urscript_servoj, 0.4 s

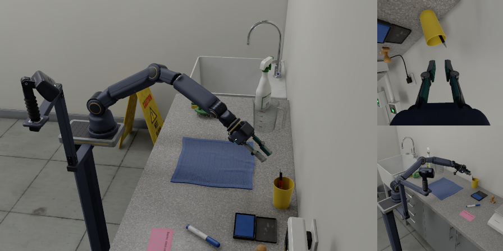R joints 2 54 -33 60 52 20 -6, 812 -240 1105, 76 -31 -57, 55 78 31, 22. Camera 763 -1401 1947, -16 83 -53, 98 17 -2
servoj([0.0392, 0.9498, -0.5810, 1.0404, 0.9035, 0.3450, -0.1063])
rq_move(198)

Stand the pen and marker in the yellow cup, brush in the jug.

servoj([0.0630, 0.9005, -0.5831, 1.1383, 0.9921, 0.3559, 0.0637])
rq_move(190)
